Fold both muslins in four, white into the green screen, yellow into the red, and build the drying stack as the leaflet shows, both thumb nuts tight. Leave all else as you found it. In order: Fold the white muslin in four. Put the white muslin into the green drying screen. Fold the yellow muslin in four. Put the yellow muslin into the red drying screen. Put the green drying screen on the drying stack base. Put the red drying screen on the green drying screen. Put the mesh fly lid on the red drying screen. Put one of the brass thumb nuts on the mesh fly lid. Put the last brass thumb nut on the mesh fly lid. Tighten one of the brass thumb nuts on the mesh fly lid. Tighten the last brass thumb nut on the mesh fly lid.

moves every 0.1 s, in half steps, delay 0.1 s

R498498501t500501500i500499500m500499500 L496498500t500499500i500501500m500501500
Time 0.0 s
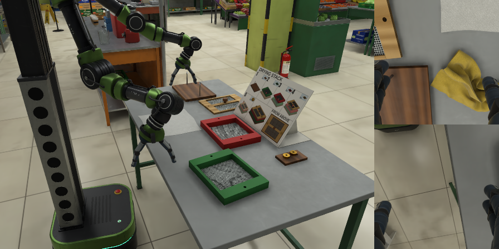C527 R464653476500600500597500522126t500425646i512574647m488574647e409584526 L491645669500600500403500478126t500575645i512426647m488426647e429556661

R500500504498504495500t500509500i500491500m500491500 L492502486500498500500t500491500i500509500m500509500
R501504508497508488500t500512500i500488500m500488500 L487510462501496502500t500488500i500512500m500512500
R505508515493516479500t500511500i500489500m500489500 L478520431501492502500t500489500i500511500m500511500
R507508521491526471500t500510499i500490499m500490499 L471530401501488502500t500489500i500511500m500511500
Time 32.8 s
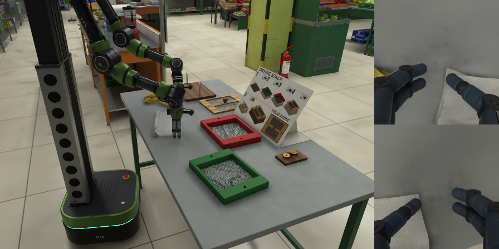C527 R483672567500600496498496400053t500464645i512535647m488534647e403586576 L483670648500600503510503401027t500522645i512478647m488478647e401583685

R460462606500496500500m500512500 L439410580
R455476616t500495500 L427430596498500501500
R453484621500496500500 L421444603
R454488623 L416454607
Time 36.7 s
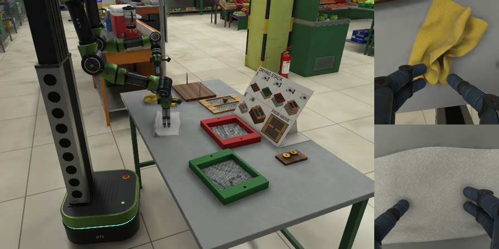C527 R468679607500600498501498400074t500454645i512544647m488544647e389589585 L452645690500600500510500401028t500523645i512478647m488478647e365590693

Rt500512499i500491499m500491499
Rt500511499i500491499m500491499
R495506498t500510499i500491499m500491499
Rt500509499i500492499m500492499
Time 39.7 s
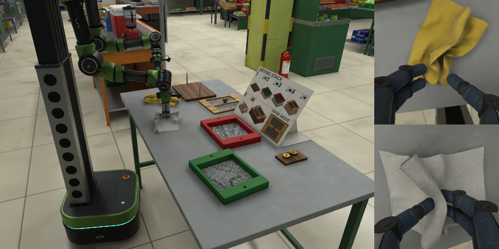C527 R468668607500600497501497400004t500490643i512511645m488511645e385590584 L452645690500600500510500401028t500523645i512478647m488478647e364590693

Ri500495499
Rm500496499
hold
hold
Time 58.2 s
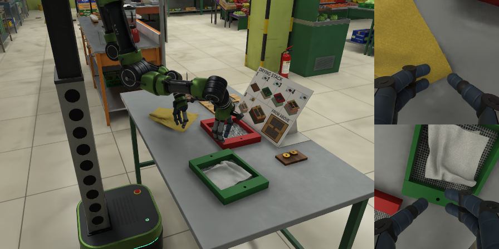C527 R532645505500600500437500422023t500479645i512519647m488519647e445588533 L488671588498600503550503414030t500527647i512480647m488479647e405588638

L426434579497510499500
L417444589497512499500
L414446591498512501500
L414448593498514501500
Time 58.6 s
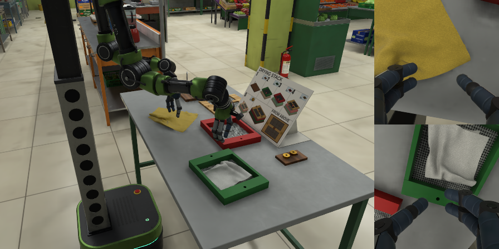C527 R532645505500600500437500422023t500479645i512519647m488519647e445588533 L476658601500600501546502411056t500537646i512464647m488464647e386590647

L414448593498514501500
L414450593500514500500
L418454587499512498500
L429460576500510500500
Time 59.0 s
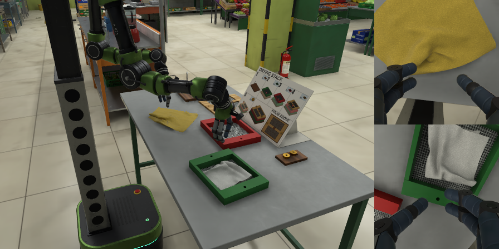C527 R532645505500600500437500422023t500479645i512519647m488519647e445588533 L464650615500600500539500408056t500537646i512464647m488464647e371589650

L446470557500508500500
L467480534
hold
hold
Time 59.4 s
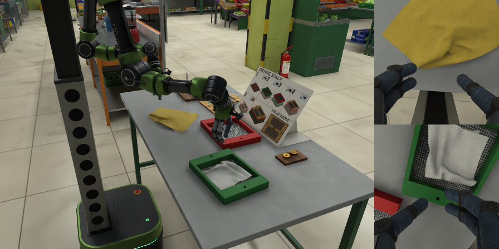C527 R531645505500600500437500422023t500479645i512519647m488519647e445588533 L456645623500600500535500406056t500537646i512464647m488464647e364587649

hold
hold
hold
R479500522500494500500t500505500i500495500m500495500 L495510518500506500500t500492500i500508500m500508500
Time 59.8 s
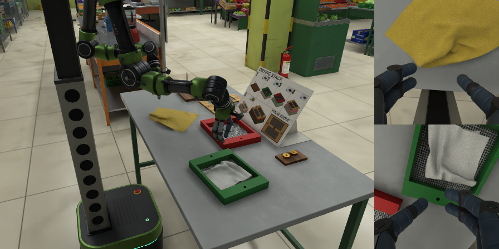C527 R532645505500600500437500422023t500479645i512519647m488519647e445588533 L455645624500600500535500406056t500537646i512464647m488464647e363587649

R461504546500486500500 L491522539500512500500t500488500i500512500m500512500
R438508576499476498500t500503500i500498500m500498500 L487538565500518500500t500488500i500512500m500512500
R422510596499470498500t500504499i500497499m500497499 L485548583503524501500t500487500i500512500m500512500
R411512610499466498500t500501500i500499500m500499500 L482554593503528501500t500487500i500512500m500512500
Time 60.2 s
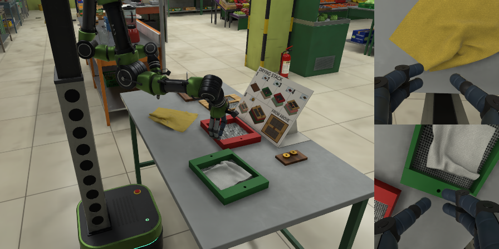C527 R526646512500600499443500418015t500484645i512516647m488515647e440589536 L455649630500600500529500404034t500526646i512475647m488475647e363587647

R407512616500464500500t500503499i500497499m500497499 L480558599504530500500t500497499i500502499m500503499
R406514619500464500500t500506498i500495499m500495499 L481558600504530500500t500493497i500505498m500506498
R408514618501462502500t500500501i500499500m500500501 L480558599504530500500t500499500i500501500m500501500
R409514620500462504500t500498501i500501501m500501501 L484550586503526501500t500495499i500504500m500504500
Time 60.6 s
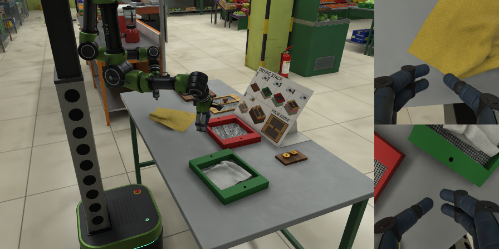C527 R512648531501600499460499408007t500488644i512512646m488512646e425590543 L452658646500600502513502401017t500517644i512482646m488483646e366588642

R411514619500460504500 L486542572503522501500t500493498i500505499m500505499
R414514622499460507500m500501500 L490526546t500499501i500502501m500502501
R417514624498460510500 L494514527503508501500t500500501i500501500m500501500
R423514626498458514500 Lt500498499i500503499m500503499
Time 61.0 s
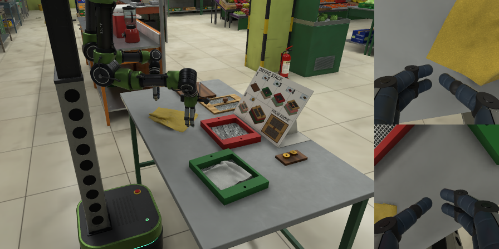C527 R498651550498600497481497402012t500485645i512514647m488514647e412589546 L450664656500600503502503400009t500513644i512486646m488486646e372589641

R426514629498458516500 Lt500502500i500501500m500500501
R426516629498458516500 Lt500502501i500500501m500499501
R425516627499460513500
R417514623501462506500
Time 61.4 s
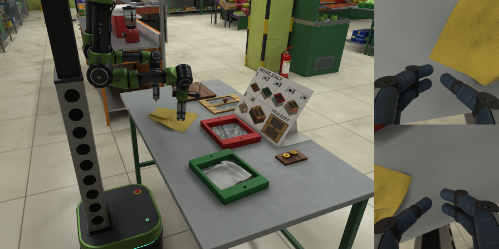C527 R485653572491599493506494400012t500485646i512514647m488514647e408588539 L450665657500600503501503400011t500515645i512486647m488486647e372589641

R407514616503464501500
R396514610506466495500
R389514604509468491500
R388512602509468490500
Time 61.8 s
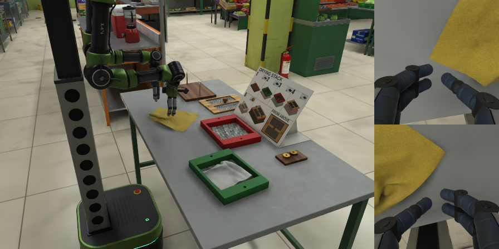C527 R473656588493599492523494403012t500485646i512514647m488514647e407588534 L450665657500600504501504400012t500515646i512486647m488486647e372589641

R390514602509468490500
R396520606509468491500
R400530606508468492500
R415538595505472496500
